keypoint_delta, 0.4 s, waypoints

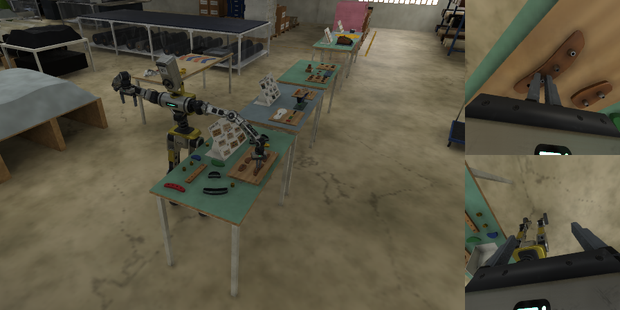R -765 862 2032, 0 100 0, -90 0 44, 110. L 213 1269 1803, 0 100 0, -99 0 -15, 10. Base. Camera 1313, 1 54 84, 100 -1 0

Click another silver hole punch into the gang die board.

R500500500 L500499501488500497512500501 B500500500
